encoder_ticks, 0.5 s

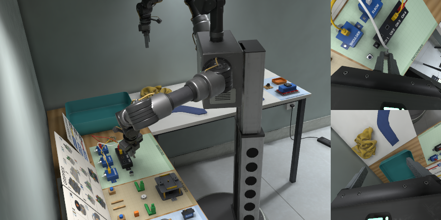R joints -13 136 15 109 -69 40 128, 410 -483 456, 0 0 -100, 0 100 0, 110. L joints 87 39 -117 109 -39 -7 -71, 486 175 104, 10 -39 -91, -71 -67 21, 12. Torso joints 797. Base. Camera 247 1624 1074, 4 -89 -46, -100 -1 -7
1903,3594,2217,3290,1258,2508,3508,110,3042,2496,714,3291,1602,1970,1246,12,797,0,0,2048

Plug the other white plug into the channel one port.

1903,3595,2217,3289,1258,2509,3507,110,2962,2574,717,3265,1842,1992,930,0,796,0,0,2048
